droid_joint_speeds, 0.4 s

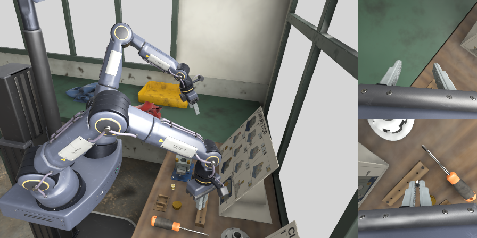R joints -18 50 -6 76 -17 60 -115, 556 -89 75, 0 0 -100, -66 -75 0, 7. L joints 55 13 35 104 136 -42 -146, 447 454 159, 32 21 -93, 55 -84 0, 63. Torso joints 455. Base. Camera 564 -691 757, -14 85 -50, 98 20 5

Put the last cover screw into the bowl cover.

[-0.29, -0.27, 0.14, 0.33, -0.07, 0.07, 0.00, 1.00, 0.00, 0.00, 0.00, 0.00, 0.00, 0.00, 0.00, 0.43, -0.001, 0.000, 0.000, 0.000]
